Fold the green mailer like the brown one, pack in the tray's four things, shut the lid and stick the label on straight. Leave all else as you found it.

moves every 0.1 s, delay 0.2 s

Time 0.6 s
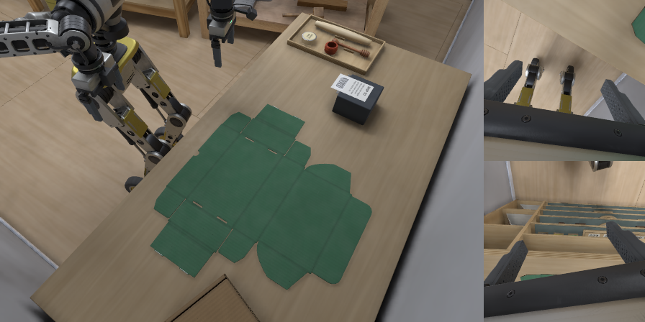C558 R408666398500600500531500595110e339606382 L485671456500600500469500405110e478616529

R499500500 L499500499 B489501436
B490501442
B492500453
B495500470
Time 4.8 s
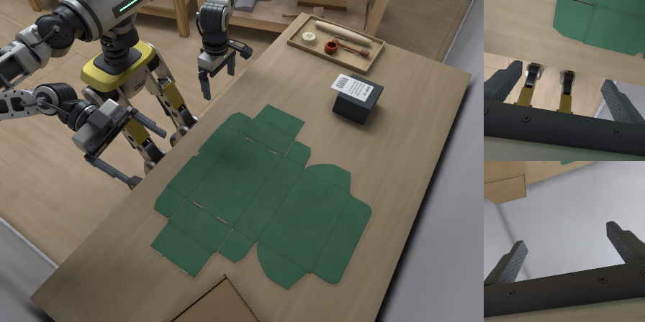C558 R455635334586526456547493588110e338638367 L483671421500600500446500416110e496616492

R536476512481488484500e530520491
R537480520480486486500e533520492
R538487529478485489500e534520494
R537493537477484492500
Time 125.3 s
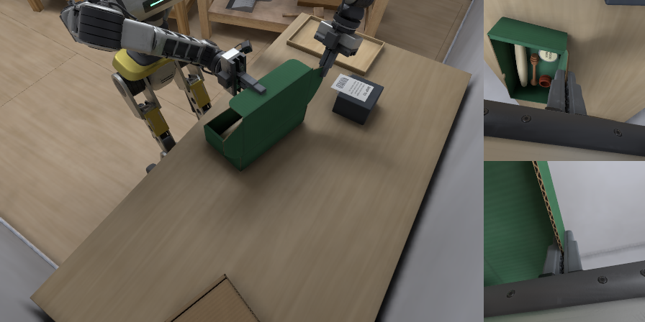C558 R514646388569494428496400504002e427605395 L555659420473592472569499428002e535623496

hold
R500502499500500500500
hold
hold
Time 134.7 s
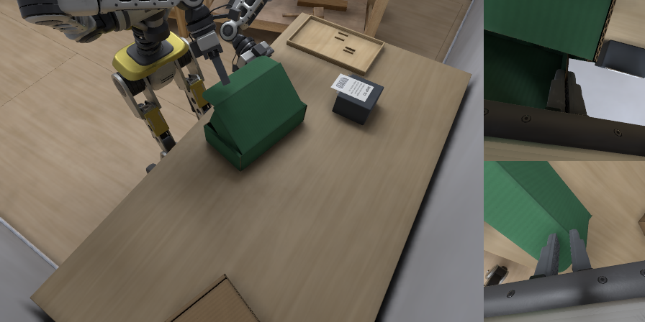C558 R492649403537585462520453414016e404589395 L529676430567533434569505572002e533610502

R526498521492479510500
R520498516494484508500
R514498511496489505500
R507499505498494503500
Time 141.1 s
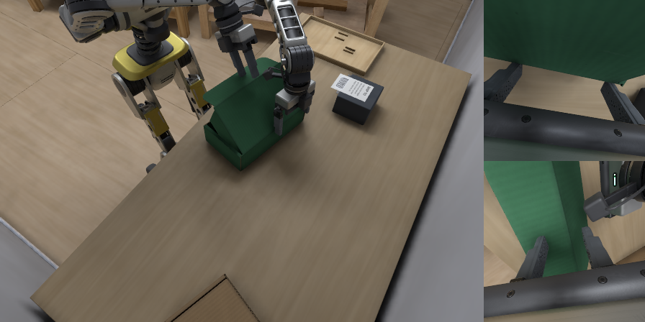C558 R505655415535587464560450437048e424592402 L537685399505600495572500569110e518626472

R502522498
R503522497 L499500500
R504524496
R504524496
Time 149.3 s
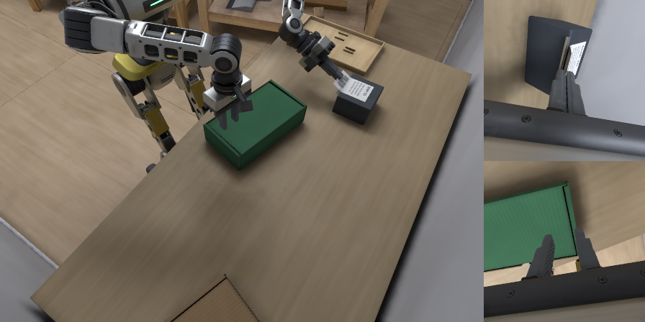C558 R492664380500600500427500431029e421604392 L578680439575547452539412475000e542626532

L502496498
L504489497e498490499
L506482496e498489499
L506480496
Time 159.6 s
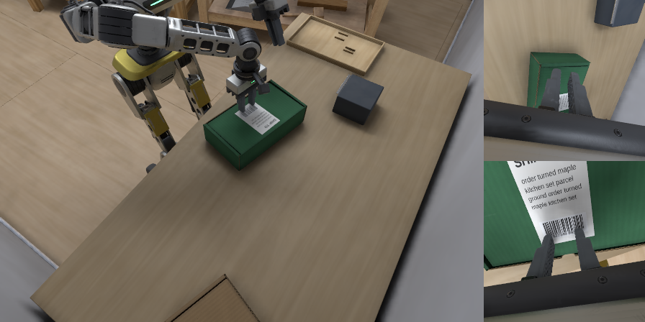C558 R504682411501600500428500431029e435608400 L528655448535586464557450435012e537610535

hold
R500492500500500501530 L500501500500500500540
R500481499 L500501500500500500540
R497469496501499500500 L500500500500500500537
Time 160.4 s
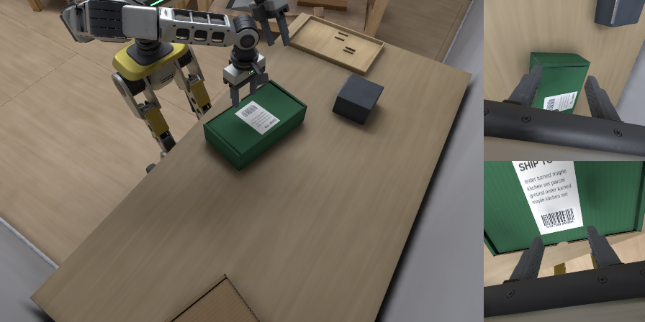C558 R501670408500600500429500430059e432603399 L528655448535586464557450435060e537611535

R470471464500496500500
R476477471500497500500
R483484479500498500500
R492492489
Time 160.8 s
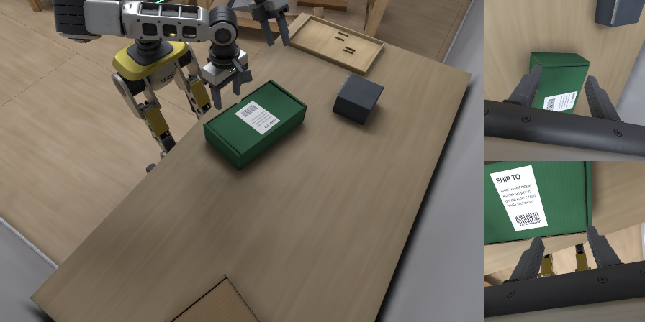C558 R489657393501600500433501426059e418598394 L528655448535586464557450435060e537611535

hold
R500500500
hold
hold
hold
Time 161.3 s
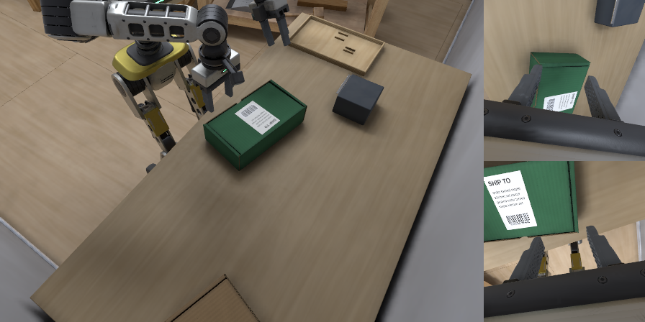C558 R486654389501600500434501425059e413597392 L528655448535586464557450435060e537611535

hold
hold
R500500500500499500500
hold
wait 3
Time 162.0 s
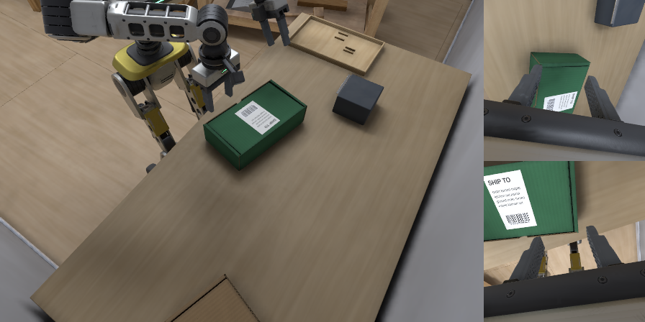C558 R486654389501600500435501424059e413597392 L528655448535586464557450435060e537611535

hold
hold
hold
hold
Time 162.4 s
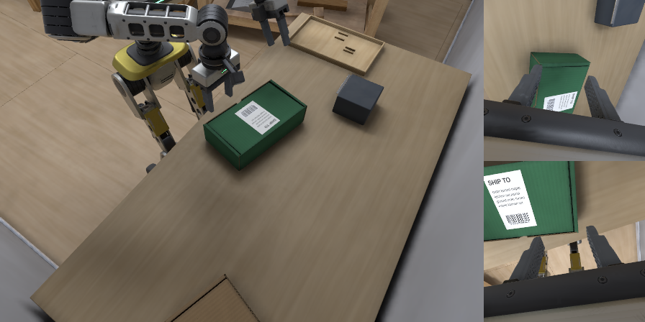C558 R486654389501600500434501424059e413597392 L528655448535586464557450435060e537611535

done
